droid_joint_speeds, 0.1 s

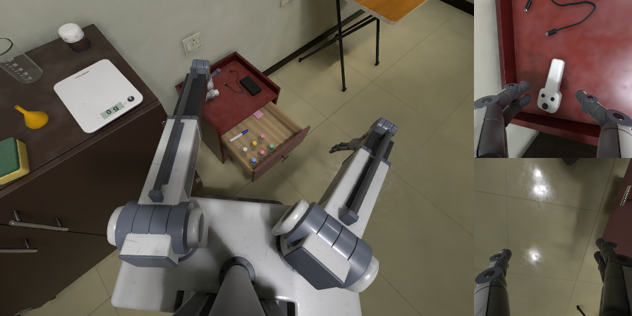R joints 37 73 100 0 -73 -94, 446 -468 227, 0 1 -100, 55 84 0, 126, tips 0 -75 146, 12 74 147, -12 74 147. L joints 4 77 222 -2 -52 35, 777 222 259, 42 6 -91, -71 -60 -37, 68, tips 0 43 146, 12 -42 147, -12 -42 147. Torso joints 337. Camera 21 5 1066, 41 4 -91, 9 -100 0

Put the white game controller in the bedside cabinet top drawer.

[-0.01, 0.09, -0.021, 0.00, -0.09, 0.01, 0.00, 0.000, 0.000, 0.000, 0.000, 0.000, 0.000, 0.000, 0.000, 0.000, 0.00, 0.17, -0.019, 0.00, -0.17, -0.01, 0.46, 0.000, 0.000, 0.000, 0.000, 0.000, 0.000, 0.000, 0.000, 0.000, -0.105]
